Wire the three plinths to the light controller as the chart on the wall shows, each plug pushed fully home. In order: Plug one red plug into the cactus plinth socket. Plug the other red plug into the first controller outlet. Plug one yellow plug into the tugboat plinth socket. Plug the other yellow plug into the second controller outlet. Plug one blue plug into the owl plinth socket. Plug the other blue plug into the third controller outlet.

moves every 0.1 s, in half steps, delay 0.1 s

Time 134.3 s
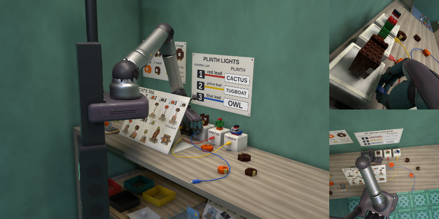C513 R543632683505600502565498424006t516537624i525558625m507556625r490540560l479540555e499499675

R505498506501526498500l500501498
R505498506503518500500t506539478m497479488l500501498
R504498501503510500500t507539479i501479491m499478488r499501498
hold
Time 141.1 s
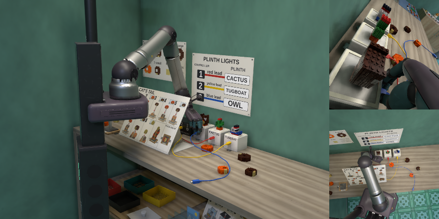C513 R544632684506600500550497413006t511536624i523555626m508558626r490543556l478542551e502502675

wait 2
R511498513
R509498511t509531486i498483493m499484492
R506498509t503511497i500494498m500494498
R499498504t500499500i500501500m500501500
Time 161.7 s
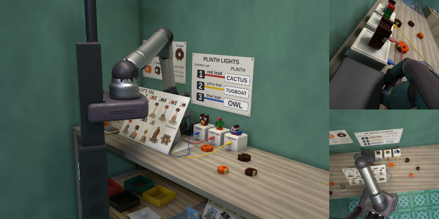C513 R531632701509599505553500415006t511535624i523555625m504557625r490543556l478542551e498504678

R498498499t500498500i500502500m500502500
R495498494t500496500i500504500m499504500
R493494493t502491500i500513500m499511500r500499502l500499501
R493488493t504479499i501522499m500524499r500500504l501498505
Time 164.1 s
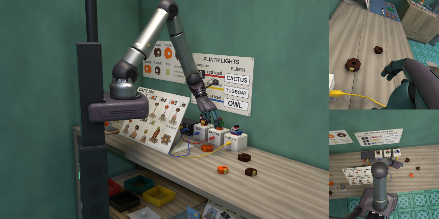C513 R558604629522597507531499405067t515506624i524588625m506588625r490540566l478539560e503474642

R495528378500502473500
R490532377502504477500
R488536377504508481500
R484538379507512483500
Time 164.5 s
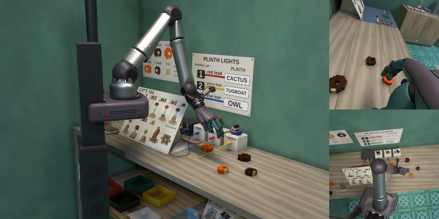C513 R558610607537593506529495405067t515506624i524588625m506588625r490540566l478539560e507479647

R480542382509516484500
R476544386511518485500
R479542403511516488500
R482538423510512490500
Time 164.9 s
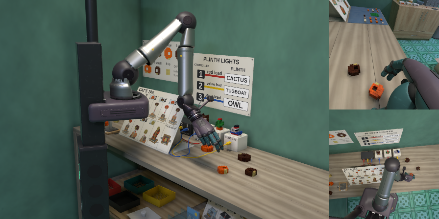C513 R555617586546589507519497402067t515506624i524588625m506588625r490540566l478539560e522487633

R488534452505508494500
R492530477502504497500
R497518493501502498500
hold
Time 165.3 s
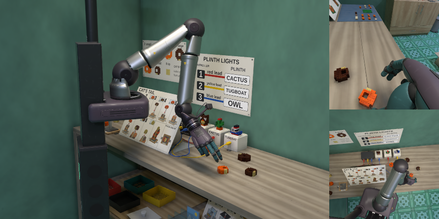C513 R553623578549587508515500401067t515506624i524588625m506588625r490540566l478539560e530495621

hold
hold
R509522504500510500500
R523546509499518502500
R532562511499516502500
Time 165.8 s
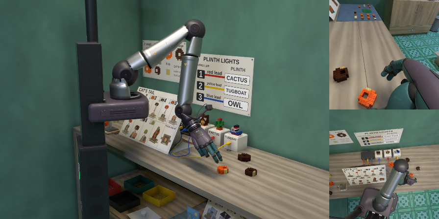C513 R554624578550586507513500401067t515506624i524588625m506588625r490540566l478539560e532497621

R534560507
R526550502
R520536500
R513524499
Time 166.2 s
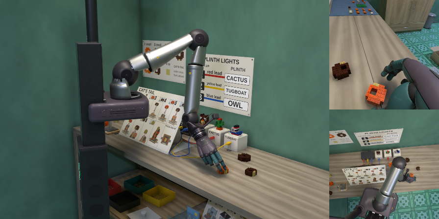C513 R560635579550587503506500400067t515506624i524588625m506588625r490540566l478539560e536507626

R507514500
R503506500
hold
hold
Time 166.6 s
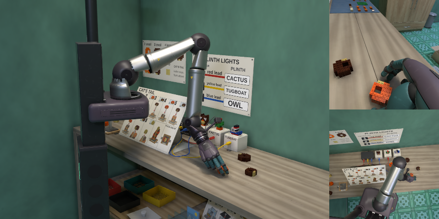C513 R562639580550587503506500400067t515506624i524588625m506588625r490540566l478539560e538511626

Rm501500500
hold
R498500499
hold
R498500499
hold
Rm499500500
hold
Rt500506500i500494500m499495500
R497500500501500498500
Rt500506500
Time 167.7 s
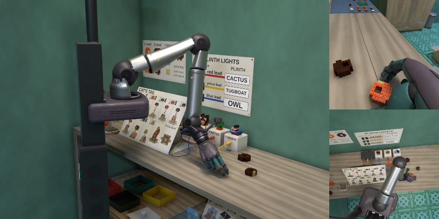C513 R562639579550587503506500400062t515508624i524585625m506586625r490540566l478539560e538511626

Rt500505500i500495500m500495500
Rt500505500i500495500
Ri500495500m500495500
Rt500504500i500495500m500495500
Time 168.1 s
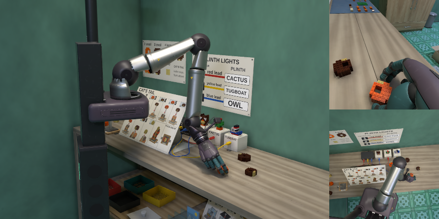C513 R562639580550587503506500400050t515515624i524578625m506581625r490540566l478539560e538511625

Rt500503500i500495500
Rt500504500i500495500m500495500
Ri500495500m500495500
Rt500504500i500495500
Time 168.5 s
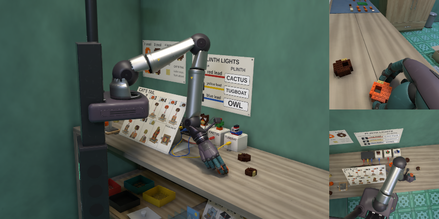C513 R562639580550587503506500400042t515518624i524573625m507577625r490540566l478539560e538511625

Rt500499500i499500500m500496500
Rm500496500
Rm500496500
Rt500501500i500499500m499500500
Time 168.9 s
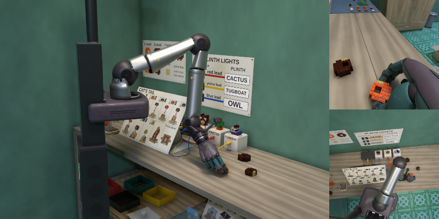C513 R562639580550587503506500400041t515517624i523573626m507573625r490540566l478539560e538511625

Rt500507500i500496500m499499500r500500499l500500499
Rt500512498i500494499m499497499r500500497l501500498
Rt500514498i500493499m500495499l501501497
Rr500500497
R498498499t501509499r500500497l501501497
R498490499
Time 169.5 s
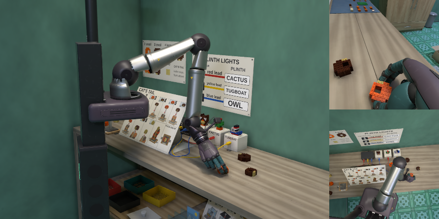C513 R562639580550587503506500400038t515519624i524571626m507572625r490540563l479539557e538511625

R498480499500502500500r500500497l500500498
R504474495500510500500i499495499r500500497l500500498
R507472490500518500500
R512478487498528499500r500501497l500501498
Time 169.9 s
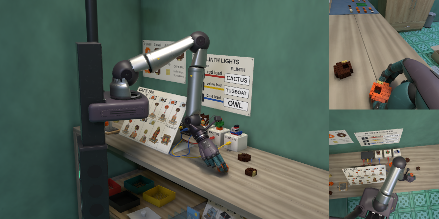C513 R562636579550587502504500400038t515519624i524571626m507572625r490540560l479540554e536508626

R515486483500536500500
R517494483500540500500
R518498481500542500500t501512498i499494499r500501499l500501499
R517502480500542500500t501510498i500495499
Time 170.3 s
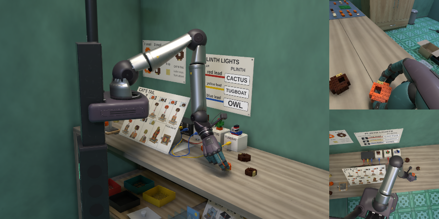C513 R565633576550586492484500401038t515519624i523571626m507572625r490541557l478541552e534506632

R516506482500540500500r500501499l500501499
R512516484500534500500r499501499
R508524489500524500500
R503526492502514501500
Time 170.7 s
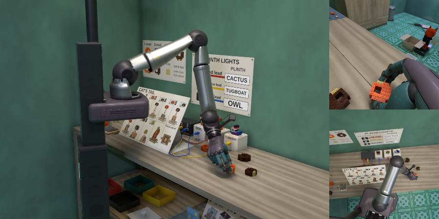C513 R568634573546586480461500408038t515519624i524571626m507572625r490542556l478542551e536508629

R501520496
R498512499
hold
hold
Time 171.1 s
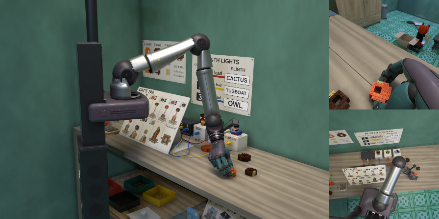C513 R568639572544587478455500411038t515519624i524571626m507572625r489542556l478542551e538511627

hold
Rt501506499i499497499m500498499
Rt500501500i500499500m500499500
Rt500498500i500502500m500502500
Rt500496500i500504500m500504500
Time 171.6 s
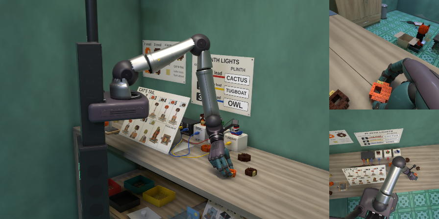C513 R568639572544587478455500411039t515518624i524572626m507572625r489542556l478542551e538511627

Rt500491500i500512500m500510500r500499502l500499501
Rt500480500i500522500m500521500r500499504l501498503
Rt500484500l501498506
Rt500491500r500499506l500499504
